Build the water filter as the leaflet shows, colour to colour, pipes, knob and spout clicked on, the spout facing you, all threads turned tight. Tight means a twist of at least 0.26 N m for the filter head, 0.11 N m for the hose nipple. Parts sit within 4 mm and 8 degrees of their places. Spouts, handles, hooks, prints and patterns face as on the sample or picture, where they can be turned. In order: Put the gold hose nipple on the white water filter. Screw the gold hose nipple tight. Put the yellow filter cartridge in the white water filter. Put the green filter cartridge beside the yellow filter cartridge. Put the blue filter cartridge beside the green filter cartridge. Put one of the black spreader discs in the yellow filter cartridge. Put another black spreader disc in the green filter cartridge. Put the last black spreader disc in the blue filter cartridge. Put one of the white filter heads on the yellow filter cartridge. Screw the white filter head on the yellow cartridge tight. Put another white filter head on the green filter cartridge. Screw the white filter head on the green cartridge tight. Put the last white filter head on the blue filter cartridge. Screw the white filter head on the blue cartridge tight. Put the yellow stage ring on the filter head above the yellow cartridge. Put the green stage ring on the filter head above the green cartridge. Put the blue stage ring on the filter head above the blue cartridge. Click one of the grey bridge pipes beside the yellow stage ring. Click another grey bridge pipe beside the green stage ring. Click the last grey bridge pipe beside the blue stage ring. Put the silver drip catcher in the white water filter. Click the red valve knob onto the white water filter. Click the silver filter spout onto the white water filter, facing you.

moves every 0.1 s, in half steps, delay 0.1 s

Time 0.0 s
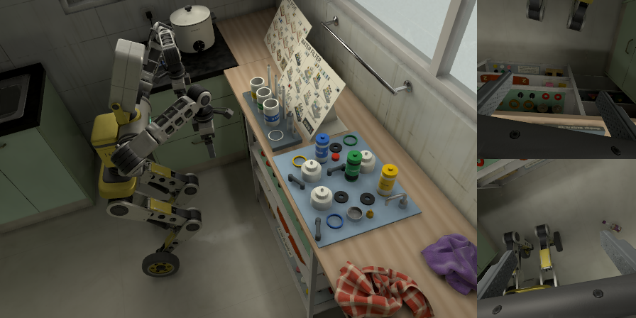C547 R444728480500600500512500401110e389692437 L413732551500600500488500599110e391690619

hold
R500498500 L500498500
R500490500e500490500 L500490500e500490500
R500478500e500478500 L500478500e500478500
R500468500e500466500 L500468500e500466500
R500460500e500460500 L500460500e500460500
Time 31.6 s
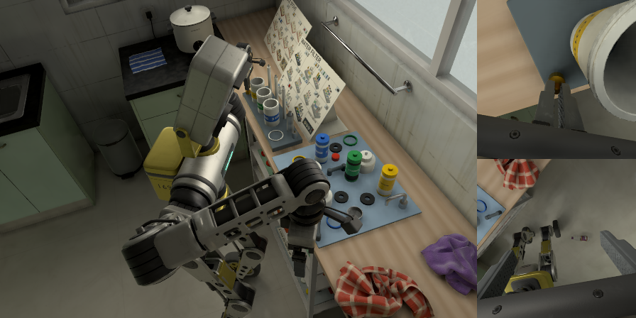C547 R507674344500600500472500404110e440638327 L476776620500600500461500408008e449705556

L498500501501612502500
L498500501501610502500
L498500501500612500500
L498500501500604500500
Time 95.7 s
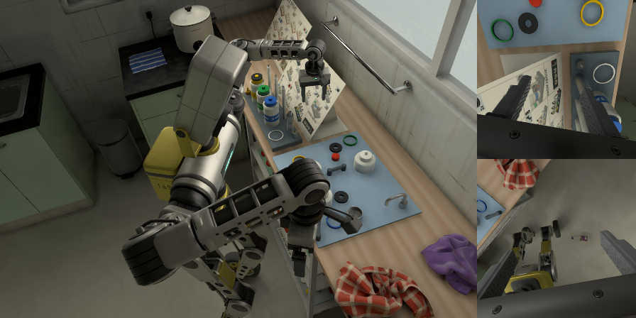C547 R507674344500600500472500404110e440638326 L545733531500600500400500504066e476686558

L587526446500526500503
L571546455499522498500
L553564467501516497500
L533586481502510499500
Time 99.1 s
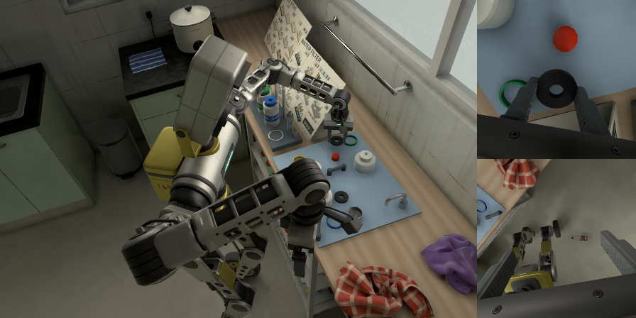C547 R507674344500600500472500404110e440638326 L566773518500600500403500525048e502702548

L495392503500498500500
L489394504500496500500
L477402508500492500500
L466414513500486500500
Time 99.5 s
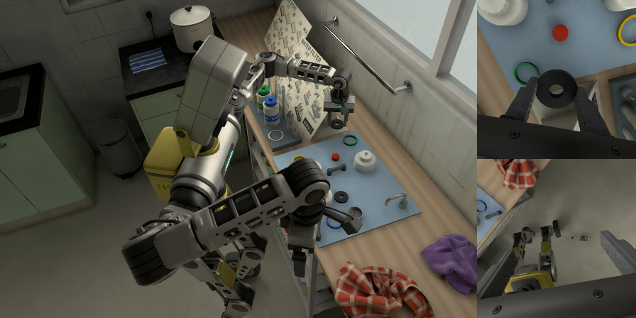C547 R507674344500600500472500404110e440638326 L563750519501600500403501522048e498696551

L450434522501478502500
L435454528499472503500
L425472534498468501500
L419484540500464500500
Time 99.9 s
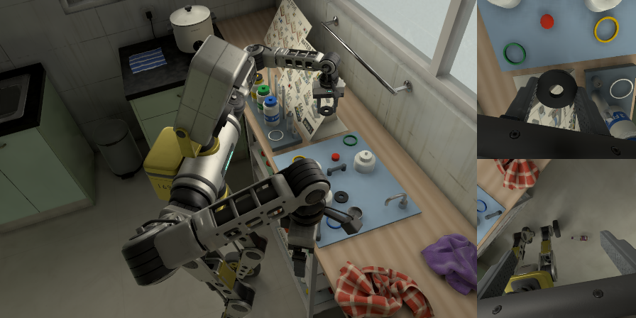C547 R507674344500600500472500404110e440638326 L552739524500600500400500506048e490692554

L416490543500464500500
L417490545498464501500e405466506
L422490549498462501500e403472500
L424490553500462500500e408476493
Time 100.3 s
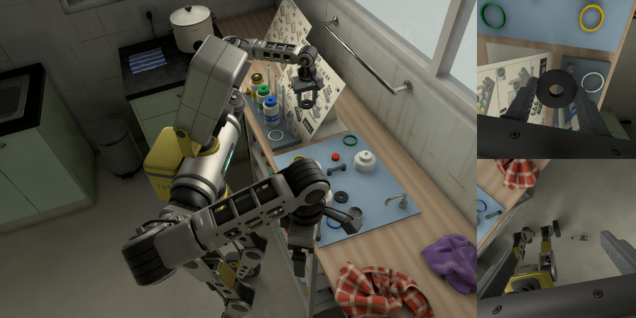C547 R507674344500600500472500404110e440638326 L532737535501600500403500475048e463681558

L429488557501464502500
L434488561501464502500
L437490566500462500500
L440490569500462500500
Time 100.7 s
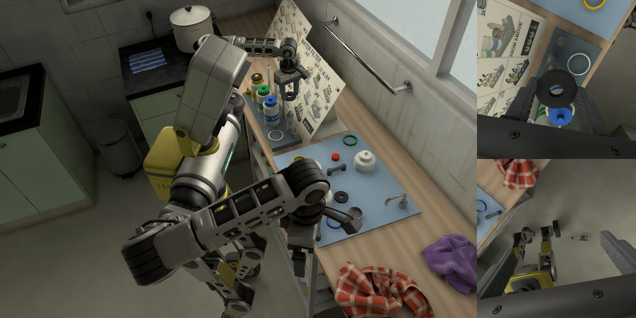C547 R507674344500600500472500404110e440638326 L517734548501600500414500449048e445677554

L443492574500464500500
L447496576501464502500e458500483
L452498581501462502500
L453502582500462500500
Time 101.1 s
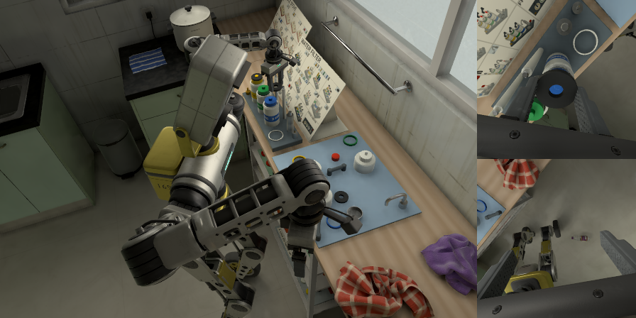C547 R507674344500600500472500404110e440638326 L506733565500600500432500427048e435676550

L456510580500464500500
L462520575500468500500
L470530564501474502500
L478538550503480501500
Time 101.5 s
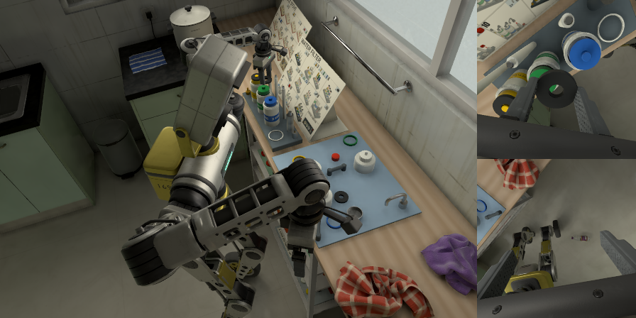C547 R507674344500600500472500404110e440638326 L497737581500600499452499412048e433676549

L487534530503488501500
L493526516500494500500
L497514506
hold
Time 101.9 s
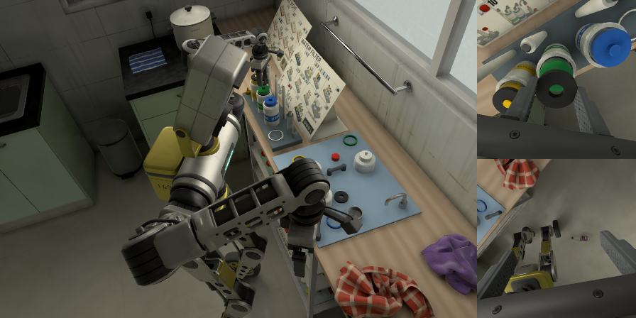C547 R507674344500600500472500404110e440638326 L495743585500600500457500410048e433677550

hold
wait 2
L502512499
L502524499e502512503
L502530499e503518505
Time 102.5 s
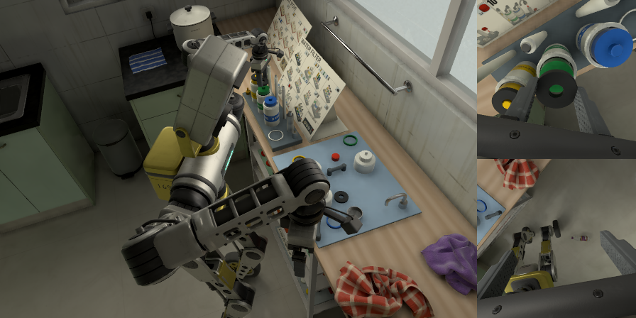C547 R507674344500600500472500404110e440638326 L495745585500600500457500410048e434679550

L502530499
L500524500
L500516500
L500508500
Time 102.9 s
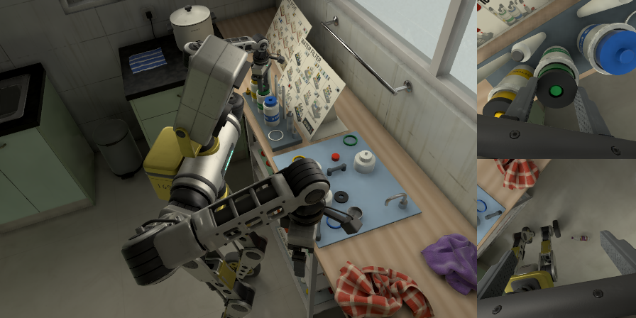C547 R507674344500600500472500404110e440638326 L496751585500600500457500410048e434681551

hold
hold
L500500500500498500518
hold
hold
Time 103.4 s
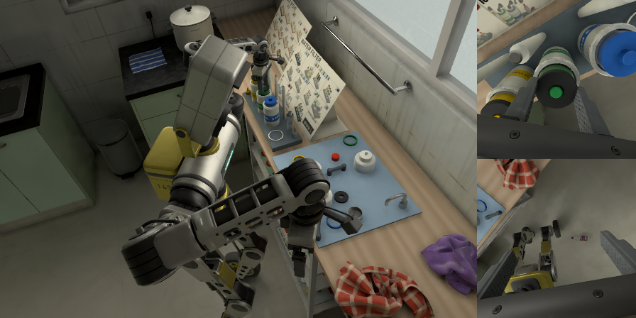C547 R507674344500600500472500404110e440638326 L496751585500600500458500409067e434681551

hold
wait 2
L500486500
L502470499
L504448495
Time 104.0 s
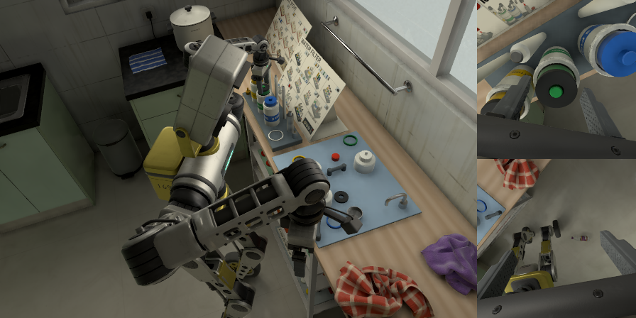C547 R507674344500600500472500404110e440638326 L496750585500600500458500409066e434680551

L510432490
L523430475
L539440459e513484502
L554462441e521496509
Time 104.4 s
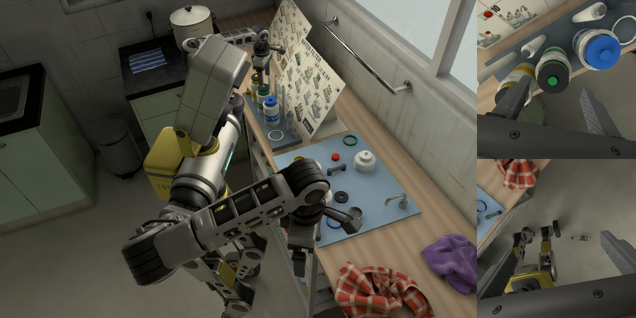C547 R507674344500600500472500404110e440638326 L498737582500600500458500409066e434675550

L565482428
L571496418
L570502414
L568508410
